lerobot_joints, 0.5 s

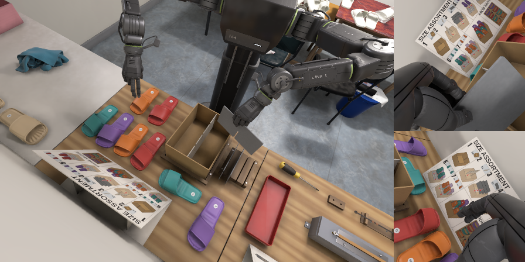R joints 119 74 -121 110 85 -50 20, 521 -319 1087, 0 0 -100, 95 31 0, 81, tips 13 -8 104, 20 86 105, 5 87 105, -8 33 56, -18 33 50. L joints 114 41 -118 116 69 -44 53, 516 79 1078, 4 -1 -100, -84 54 -4, 0, tips 13 -33 104, 20 -44 105, 5 -43 105, -8 -35 48, -18 -35 43. Torso joints 786. Base. Camera 978 17 1690, -51 -9 -86, -35 93 11
{"right_j1.pos": 119.2, "right_j2.pos": 73.9, "right_j3.pos": -120.6, "right_j4.pos": 109.8, "right_j5.pos": 84.6, "right_j6.pos": -49.7, "right_j7.pos": 20.0, "right_grip.pos": 100, "right_thumb_x.pos": 12.8, "right_thumb_y.pos": -7.6, "right_thumb_z.pos": 104.1, "right_index_x.pos": 19.9, "right_index_y.pos": 86.4, "right_index_z.pos": 105.2, "right_middle_x.pos": 5.2, "right_middle_y.pos": 87.1, "right_middle_z.pos": 105.3, "right_ring_x.pos": -8.4, "right_ring_y.pos": 33.4, "right_ring_z.pos": 55.6, "right_little_x.pos": -18.3, "right_little_y.pos": 33.3, "right_little_z.pos": 50.2, "left_j1.pos": 113.7, "left_j2.pos": 41.4, "left_j3.pos": -117.6, "left_j4.pos": 115.7, "left_j5.pos": 68.7, "left_j6.pos": -43.8, "left_j7.pos": 53.4, "left_grip.pos": 0, "left_thumb_x.pos": 13.1, "left_thumb_y.pos": -32.7, "left_thumb_z.pos": 104.2, "left_index_x.pos": 20.4, "left_index_y.pos": -44.1, "left_index_z.pos": 105.3, "left_middle_x.pos": 4.9, "left_middle_y.pos": -42.7, "left_middle_z.pos": 105.3, "left_ring_x.pos": -8.2, "left_ring_y.pos": -35.3, "left_ring_z.pos": 47.7, "left_little_x.pos": -18.3, "left_little_y.pos": -34.8, "left_little_z.pos": 43.0, "t1.pos": 786.1, "forward.pos": 0.0, "left.pos": 0.0, "turn_left.pos": 0.0}

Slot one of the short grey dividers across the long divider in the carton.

{"right_j1.pos": 119.3, "right_j2.pos": 74.0, "right_j3.pos": -120.5, "right_j4.pos": 110.0, "right_j5.pos": 84.7, "right_j6.pos": -49.9, "right_j7.pos": 20.0, "right_grip.pos": 100, "right_thumb_x.pos": 12.8, "right_thumb_y.pos": -7.8, "right_thumb_z.pos": 104.6, "right_index_x.pos": 19.9, "right_index_y.pos": 86.1, "right_index_z.pos": 105.3, "right_middle_x.pos": 5.2, "right_middle_y.pos": 87.2, "right_middle_z.pos": 105.3, "right_ring_x.pos": -8.4, "right_ring_y.pos": 33.4, "right_ring_z.pos": 55.7, "right_little_x.pos": -18.1, "right_little_y.pos": 33.4, "right_little_z.pos": 50.2, "left_j1.pos": 107.8, "left_j2.pos": 11.7, "left_j3.pos": -112.0, "left_j4.pos": 90.8, "left_j5.pos": 65.7, "left_j6.pos": -57.5, "left_j7.pos": 78.4, "left_grip.pos": 0, "left_thumb_x.pos": 13.1, "left_thumb_y.pos": -47.7, "left_thumb_z.pos": 98.2, "left_index_x.pos": 18.6, "left_index_y.pos": -37.6, "left_index_z.pos": 102.9, "left_middle_x.pos": 4.6, "left_middle_y.pos": -34.5, "left_middle_z.pos": 101.0, "left_ring_x.pos": -8.2, "left_ring_y.pos": -35.9, "left_ring_z.pos": 47.1, "left_little_x.pos": -18.0, "left_little_y.pos": -34.8, "left_little_z.pos": 43.0, "t1.pos": 785.3, "forward.pos": 0.1, "left.pos": -0.2, "turn_left.pos": 0.0}
